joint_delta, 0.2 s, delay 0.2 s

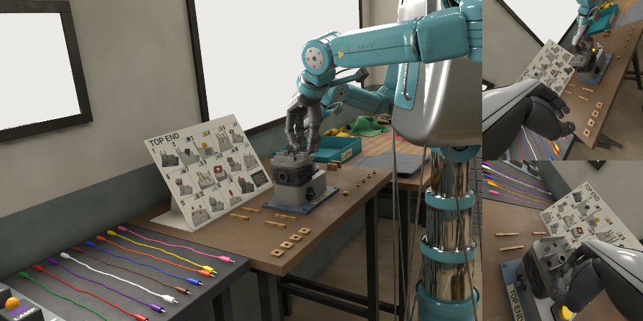R joints 10 12 -37 114 -7 -84 39, 397 -94 151, -2 1 -100, 100 0 -2, 4, tips 17 32 107, 18 59 108, 7 44 65. L joints 45 73 -55 118 86 -51 -19, 390 269 275, 0 0 -100, -57 82 0, 18, tips 15 -30 124, 21 -63 126, 4 -63 126. Torso joints 510. Base. Camera 389 1170 498, 16 -95 -26, -99 -13 -10

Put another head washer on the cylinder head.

R500500500500500500500506t500497500i499506500m500499504 L500500500500500500500501t500500500i500500500m500499500
